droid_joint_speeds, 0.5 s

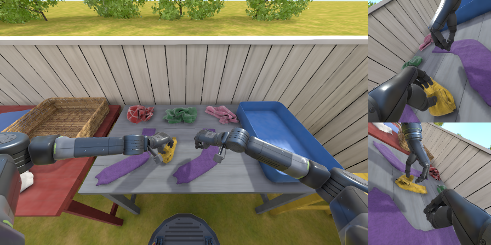R joints 47 47 -64 113 51 -42 11, 449 -74 852, 15 19 -97, 60 76 24, 0, tips 13 45 121, 23 50 126, 4 51 126, -13 51 122, -28 53 109. L joints 79 47 -105 117 30 -40 59, 445 88 837, 12 -9 -99, -77 61 -15, 29, tips 15 -25 125, 21 -69 125, 4 -69 125, -13 -69 122, -27 -72 109. Torso joints 294. Base. Head 0 43. Camera 94 0 1387, 70 0 -71, 0 -100 0

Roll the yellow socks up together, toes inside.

[0.00, 0.00, 0.00, 0.00, 0.00, 0.00, 0.00, 1.00, 0.000, 0.000, 0.000, 0.000, 0.000, 0.000, 0.000, 0.000, 0.000, 0.000, 0.000, 0.000, 0.000, 0.000, 0.000, -0.35, 0.32, 0.11, 0.08, -0.52, 0.48, 0.01, 0.69, 0.000, 0.000, 0.000, 0.000, 0.000, 0.000, 0.000, 0.000, 0.000, 0.000, 0.000, 0.000, 0.000, 0.000, 0.000, 0.000, 0.000, 0.000, 0.000, 0.00, 0.00]
